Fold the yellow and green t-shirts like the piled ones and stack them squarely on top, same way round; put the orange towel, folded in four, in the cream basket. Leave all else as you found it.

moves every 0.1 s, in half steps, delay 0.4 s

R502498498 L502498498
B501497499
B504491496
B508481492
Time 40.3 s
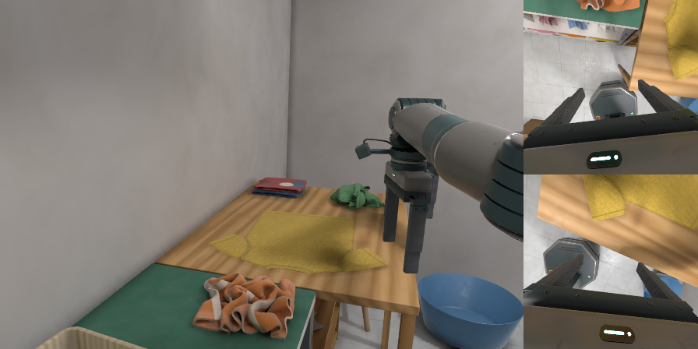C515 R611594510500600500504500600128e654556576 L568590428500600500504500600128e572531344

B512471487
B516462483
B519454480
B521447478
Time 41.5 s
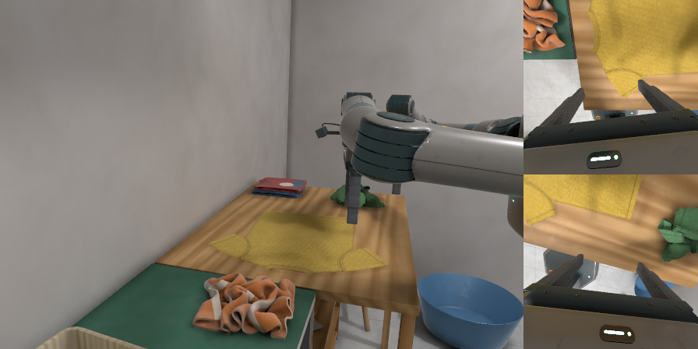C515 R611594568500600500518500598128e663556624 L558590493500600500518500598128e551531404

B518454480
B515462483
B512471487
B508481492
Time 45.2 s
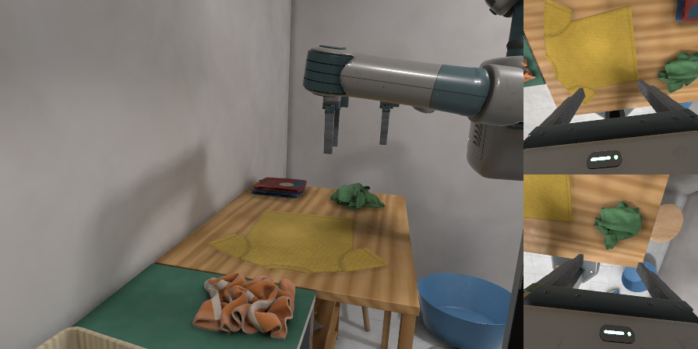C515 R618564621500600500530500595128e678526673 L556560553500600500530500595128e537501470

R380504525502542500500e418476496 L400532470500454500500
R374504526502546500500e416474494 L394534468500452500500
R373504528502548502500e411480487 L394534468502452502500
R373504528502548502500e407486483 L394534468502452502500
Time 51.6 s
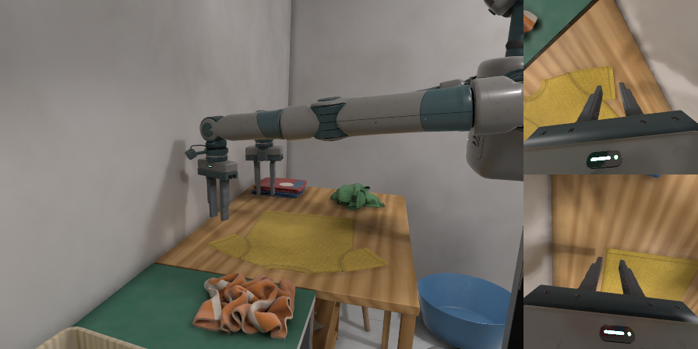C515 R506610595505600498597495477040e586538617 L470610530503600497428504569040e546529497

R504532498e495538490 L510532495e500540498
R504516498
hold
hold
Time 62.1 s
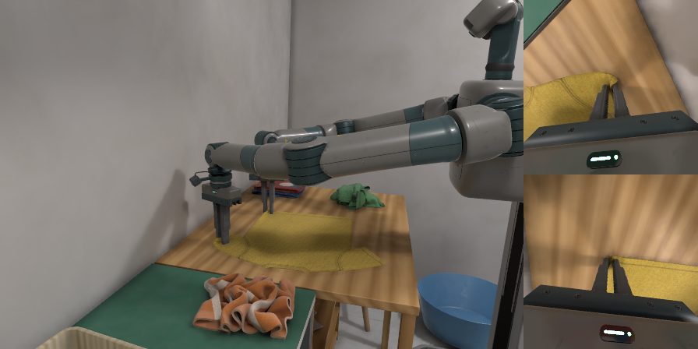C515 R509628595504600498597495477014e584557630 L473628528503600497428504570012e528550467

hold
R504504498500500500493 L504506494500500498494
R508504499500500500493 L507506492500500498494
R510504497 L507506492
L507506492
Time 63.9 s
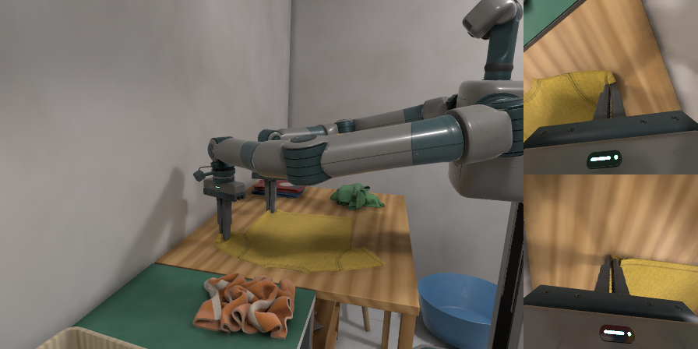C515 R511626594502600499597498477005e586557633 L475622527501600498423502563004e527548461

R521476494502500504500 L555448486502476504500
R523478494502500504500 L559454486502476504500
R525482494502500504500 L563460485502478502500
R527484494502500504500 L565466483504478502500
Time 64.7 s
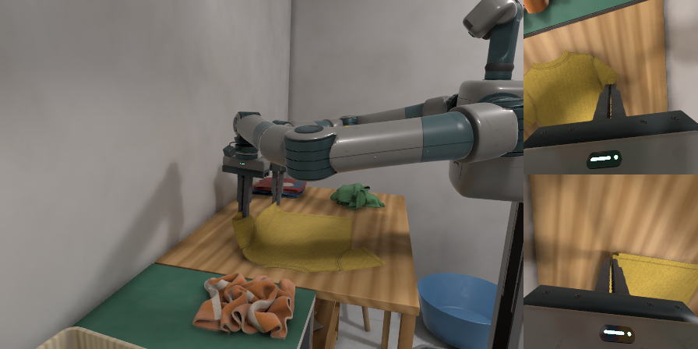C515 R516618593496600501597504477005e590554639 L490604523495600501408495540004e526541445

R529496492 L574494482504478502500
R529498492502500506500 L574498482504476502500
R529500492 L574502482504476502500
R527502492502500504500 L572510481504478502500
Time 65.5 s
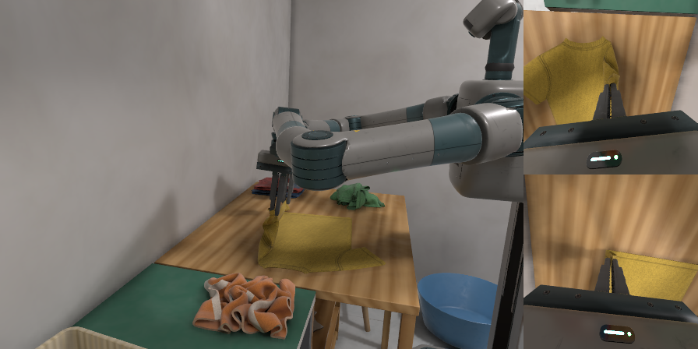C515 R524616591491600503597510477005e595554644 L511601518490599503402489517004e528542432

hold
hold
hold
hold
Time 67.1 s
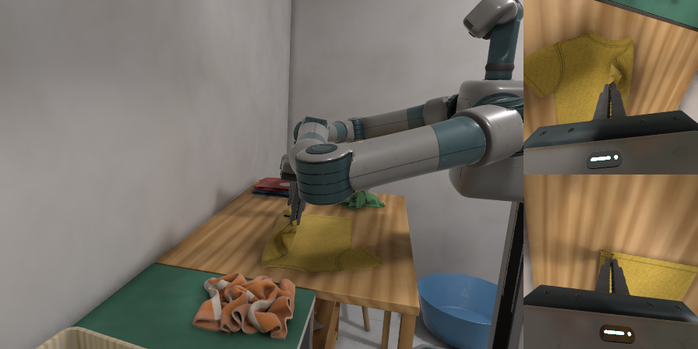C515 R530618590483598505596517477005e600557648 L526607514483598505401484498004e531549427

R510522497505500514500 L522558496511478511500
R506518496503500512500 L514552497511482511500
R504514496503500510500 L508540497509486509500
R502508498 L504524498
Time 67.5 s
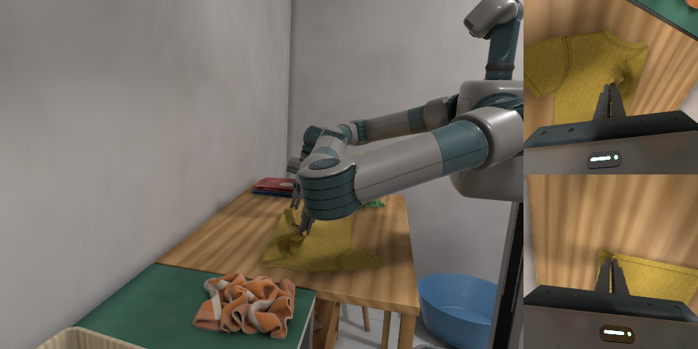C515 R532621589475596508594526477005e603559649 L532615513476597507404477485004e533556425

hold
hold
hold
hold
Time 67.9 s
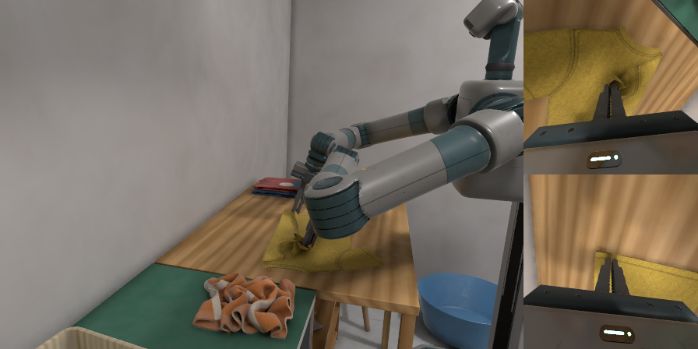C515 R533624589468594510592533478005e605562650 L535623512469594510408472473004e536564423

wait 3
L508498499496500494500
R504500500 L514498497495500486500
L520498498492500479500
R504500500500500498500 L520498496492500479500
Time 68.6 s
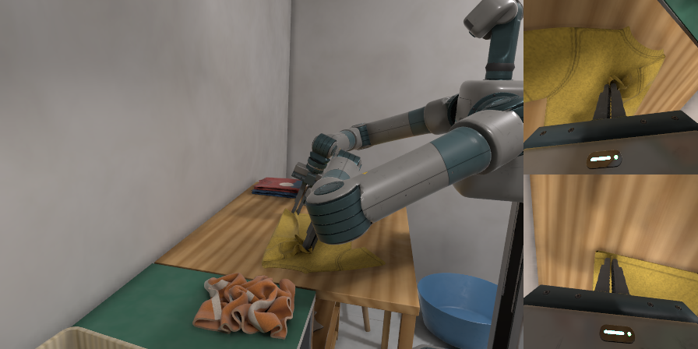C515 R533625589467594511591535478005e606563650 L535625512468594511408472471004e537565423

R504500500 L516496497493500483500
hold
hold
hold
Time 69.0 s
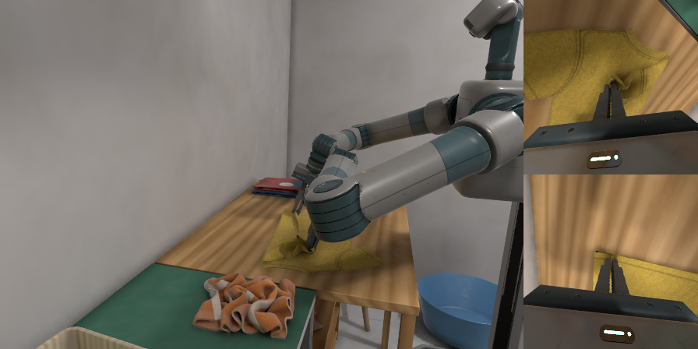C515 R533625589467594511591535478005e606563650 L537625512475596508407478472004e536565423

hold
R508498497500500502525 L508498499500500500526
R514496495 L516498497500500498500
R527496492498500500500 L526496496500502496500
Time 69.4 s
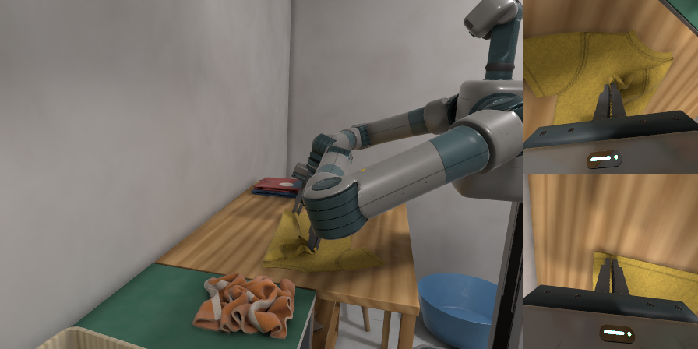C515 R533625589468594511592534478005e606563650 L538625512480598506405483473004e536564425

R535494491498500496500 L534494497498502494500
R541494487497500492500 L538492497499502492500
R545492487497500488500 L542490497497504492500e495494512
R545488489495500486500 L540486497497502492500
R543482489495500486500 L538482497497502492500
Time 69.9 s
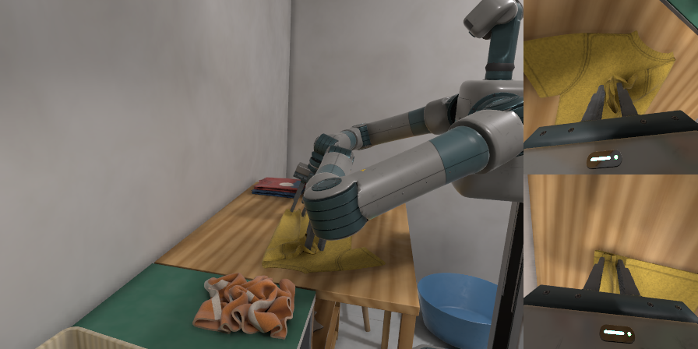C515 R535625588467594511591534478030e607563651 L540625511481598506405483473030e536564425

R539476491495500488500 L532476498497500492500
R535470493497500488500 L528472498499500492500
R529464494497500490500 L524466500498500494500
R523460494497500490500 L520464500498500494500
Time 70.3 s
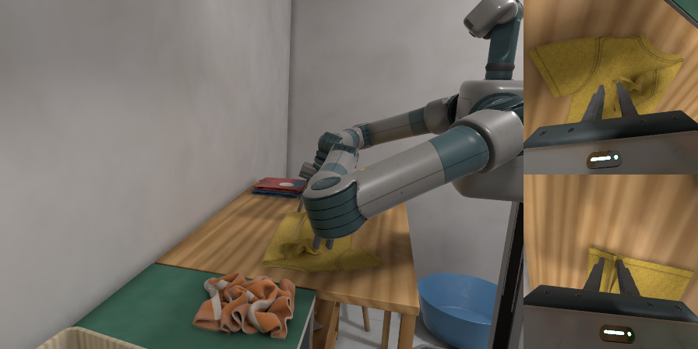C515 R542624587472596509593529478030e608563651 L546623511485599505404487475030e535563426

R520460496497500490500 L518462499
R516458495497500492500 L514460499498500496500
R514458495499500492500 L512460499
R510456497498500494500 L508460499498500498500e485460507
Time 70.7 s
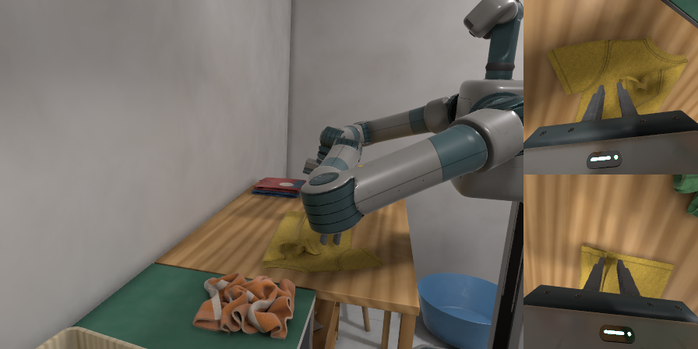C515 R547620585479597506595522477030e608560652 L551619511490599504404491475030e534562427

R508464497498500494500 L506466498498500498500e486454505
R506470498 L504472498e486450501
R504480500
R504488498500500498500
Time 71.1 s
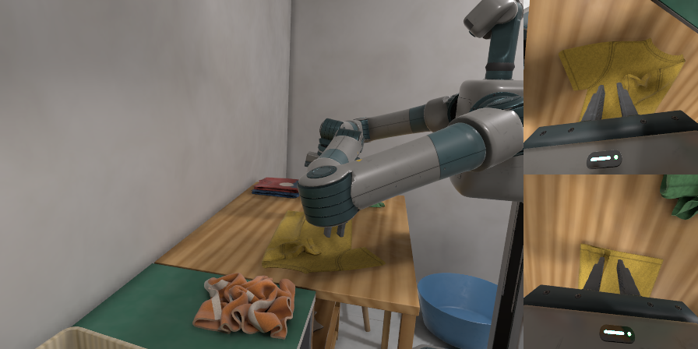C515 R550614585483598505596517477030e606557653 L553613511492600503403493475030e533559429

hold
hold
hold
L500496500
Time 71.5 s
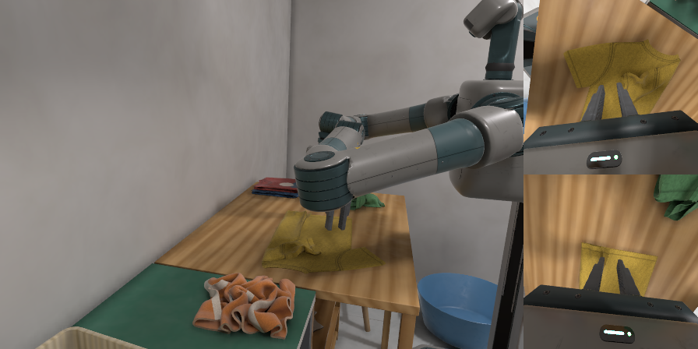C515 R551609585486599504596515477030e605554653 L554609511493600502403494475030e531552430

R502490500e500488500 L500488500e500490498
R500474500e500472500 L500472500e500474498
R500452500e500454500 L502452498e500456498
R502436498e498442500 L502438498e500442498
R502428498e498436500 L502428498e498436500
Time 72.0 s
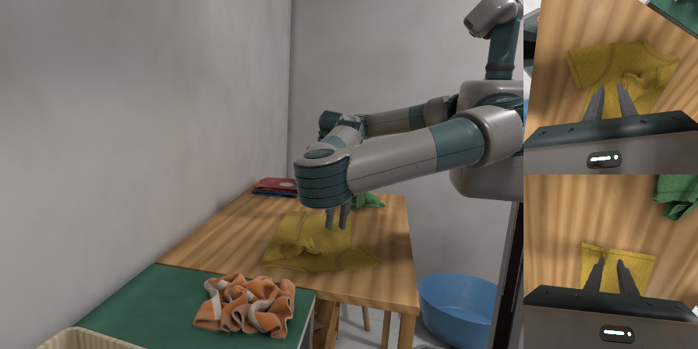C515 R551608585487599504596514477030e605554653 L554608511493600502403494475030e530551430

R502430498e498438500 L502430500e498436500
R502438500e500442500 L502438500e500442500
R502452500e502450500 L502454500e502452498
hold
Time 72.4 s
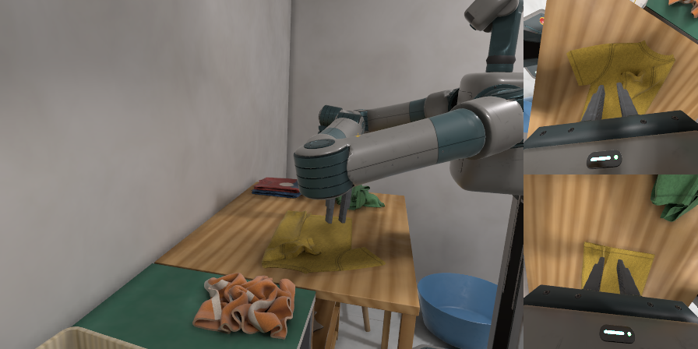C515 R551602585487599504596514477030e605547653 L553602511493600502403494475030e530545430

L502488498
hold
hold
R514504495500500498506 L514504497500498500510
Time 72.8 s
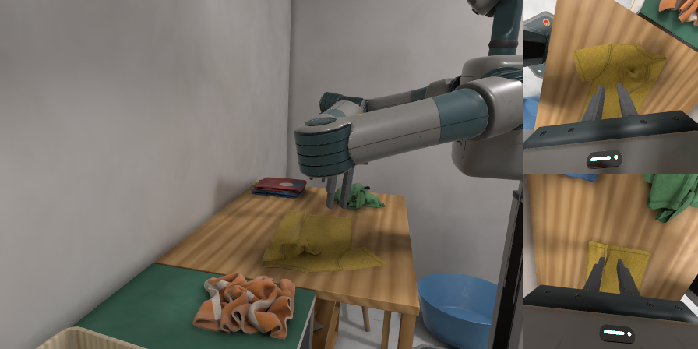C515 R551592585486599504596514477030e605538653 L553592511493600502403494475030e530535430

R531512490498500498500 L531512492
R555526486498500494500 L551526488498496500500
R569538483496500494500 L565538483496494500500
R578550482497500492500 L574548482496492498500
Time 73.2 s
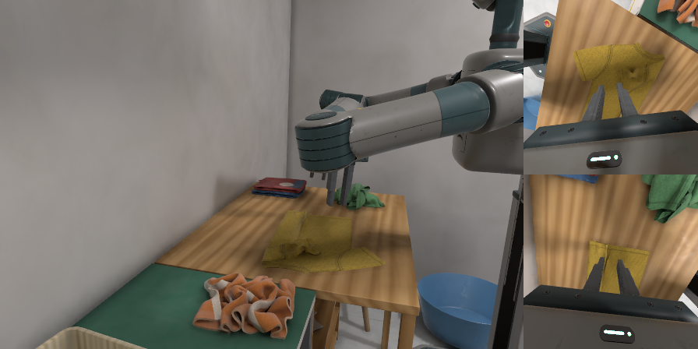C515 R551591585487599504596514477030e605536653 L553591511493600502403494475030e530534430

R578556482497500492500 L576556482496492498500
R576564482499498492500 L572562481
R571568483498500494500 L568568481498494500500
R563574485498500494500 L561574483498496500500
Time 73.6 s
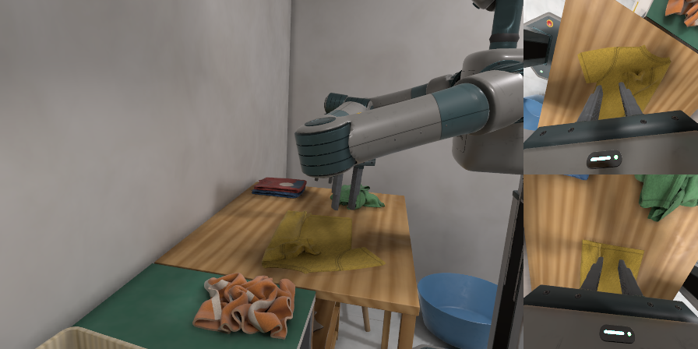C515 R556594583489599504596512477036e607538653 L558594510493600502404494473040e531537431

R557578486 L557578484e524564502
R549584488 L549584486
R541584489 L541584487
R531574492 L531576488
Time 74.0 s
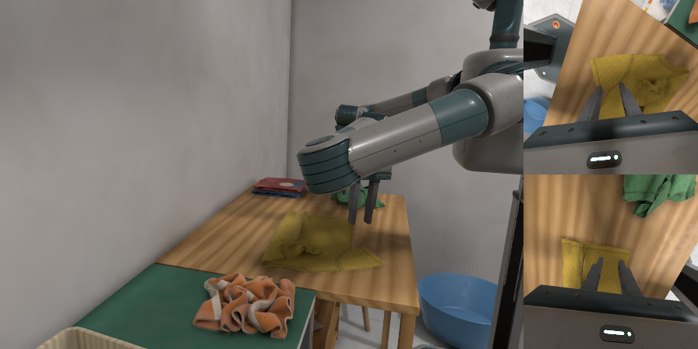C515 R569604580493600502597507477036e612545654 L571604506494600499405494469040e533547434

R521560494 L521560492
R512536497 L512536495
R506518498 L506518498500498500500
hold
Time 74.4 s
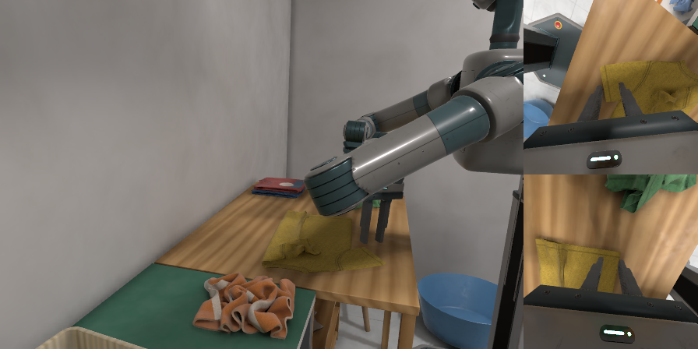C515 R578618578495600501597505477036e617553654 L579618504494600499405494468040e538557434

hold
hold
L502498498
hold
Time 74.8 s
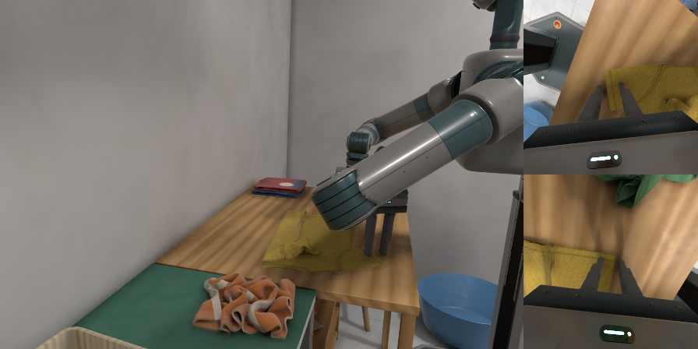C515 R580626578495600501597505477036e620558653 L581625503494600498405494468040e541563433

hold
R500500498
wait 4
R502500498 L502500500
R502502498 L502502500
R500504498 L502504500
R500504500 L500506498
R500504500 L500506498
R502504500 L500506498
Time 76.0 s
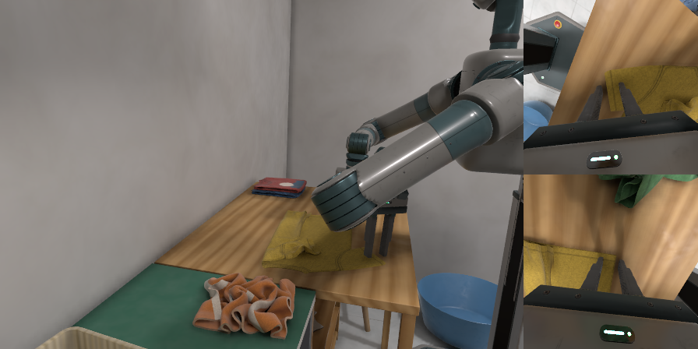C515 R580626578495600501597505477036e620558653 L582626503494600498406494468040e541563433

R502506498
R502506498 L502504498
L502504498
R502504500 L500506498
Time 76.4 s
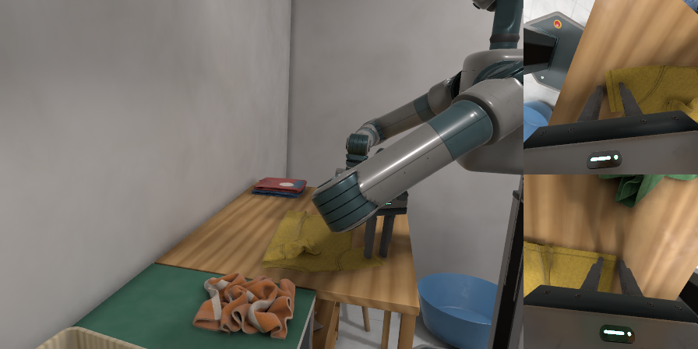C515 R580627578495600501597505477036e620558653 L581627503494600498406494468040e541564432

L500504500
hold
hold
R498504500500500500489 L496502498500500500485
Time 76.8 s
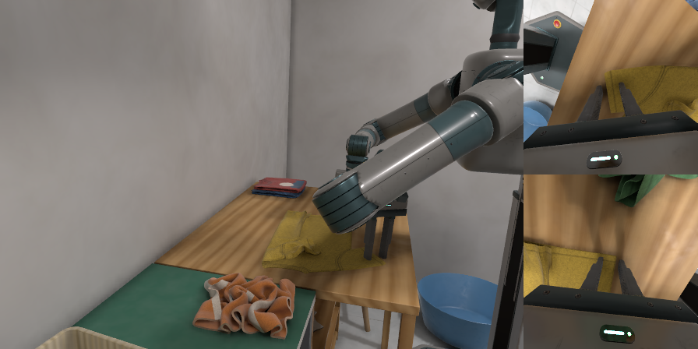C515 R580628578495600501597505476036e620559653 L582628503494600498406494468040e542564432

R494504502 L490502497
R490502501 L488500495
hold
L494502498
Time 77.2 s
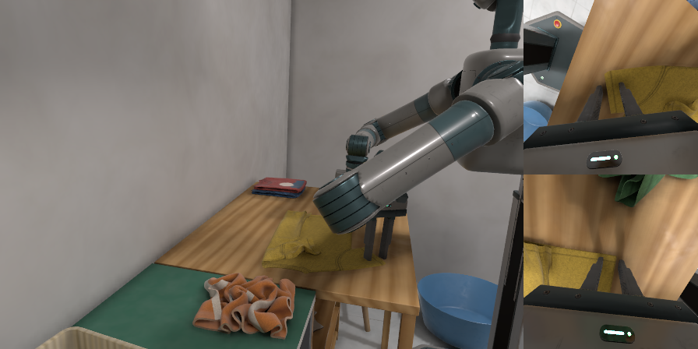C515 R580628578495600501597505477036e620559653 L582628503495600498406494468039e542564432

hold
hold
hold
R498502500500500500490 L498502498500500500490
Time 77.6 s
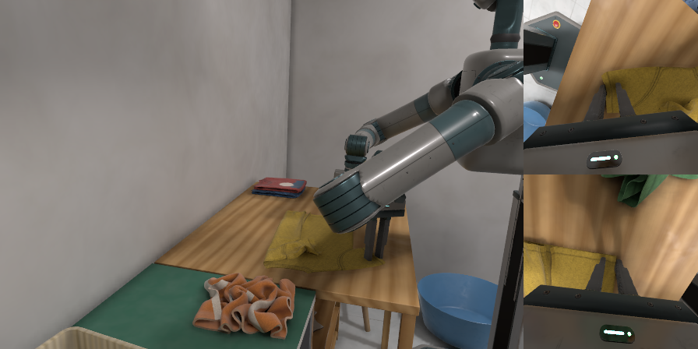C515 R578628578495600501597505477025e620559653 L580628503494600498406494468024e542563431

R492502501500500500490 L492502497
R492504503500500500490 L492502497500500500497
R494504502500500500497
R498504502500500500504 L496504498
hold
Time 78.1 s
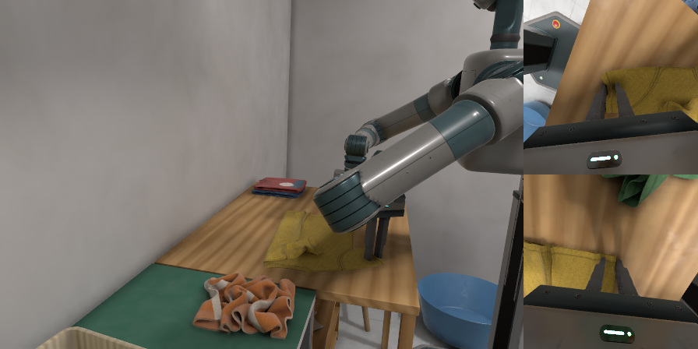C515 R578628578495600501597506477020e620559653 L579628503494600498406494468015e542563430

hold
hold
hold
R498502500500500500493 L498502498500500500494
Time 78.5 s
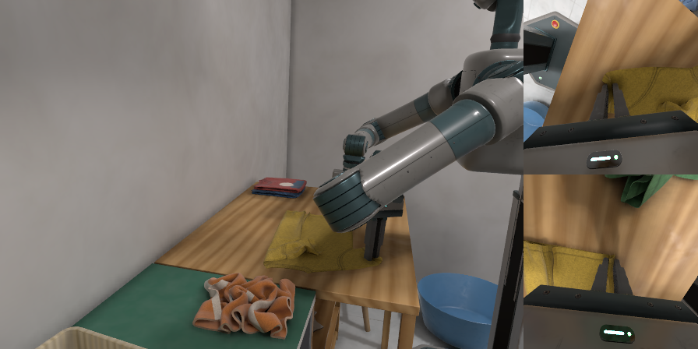C515 R577628578495600501597506477013e619558653 L579628502494600498406494468012e541562430

R494502502500500500493 L496502498500500500494
R494504502 L496504498
hold
hold
L498504498500500500490
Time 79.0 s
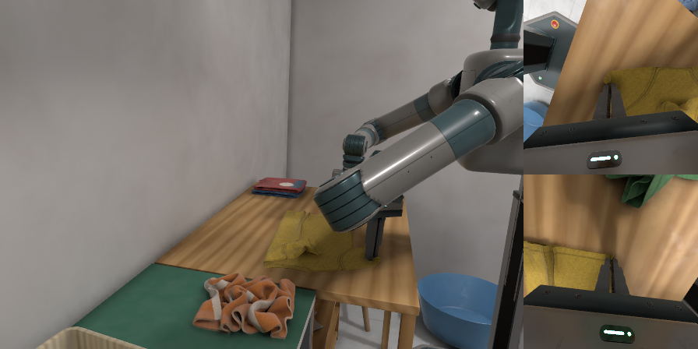C515 R577628578494600501597506477004e620558653 L578628502494600498406494468005e541562429

hold
hold
L500504498
hold
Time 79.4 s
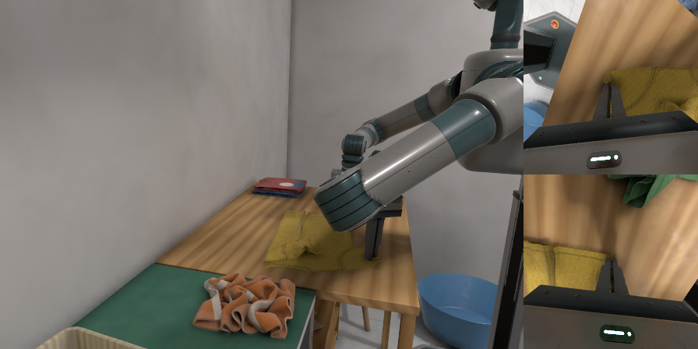C515 R576628579495600501597506477004e619558653 L578628502494600498406494468005e541562429

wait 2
R498498500500500496500 L498494498500506496500
R498494500500500494500 L494480500501512492500
R494486502499500490500 L486462503499522486500
R492480501497500486495 L477446506499530482500
R490476503497500486500 L467440510499534482500
R488476503497500486500 L459442511499536484500
